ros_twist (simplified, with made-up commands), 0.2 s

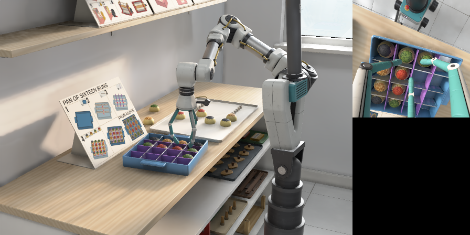R 384 149 78, 0 1 -100, 2 100 1, 56, tips 0 -35 199, 30 17 199, -30 17 199. Base. Camera -609 1709 821, 53 -79 -33, -83 -55 0

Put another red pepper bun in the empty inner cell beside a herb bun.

twist: {linear: {x: 0.143, y: -0.192, z: -0.005}, angular: {x: 0.00, y: 0.00, z: 0.00}}
gripper: {position: 0.056}
thumb: {thumb_x: 0.000, thumb_y: 0.000, thumb_z: 0.000}
index: {index_x: 0.000, index_y: 0.000, index_z: 0.000}
middle: {middle_x: 0.000, middle_y: 0.000, middle_z: 0.000}
cmd_vel: {linear: {x: 0.000, y: 0.000}, angular: {z: 0.00}}
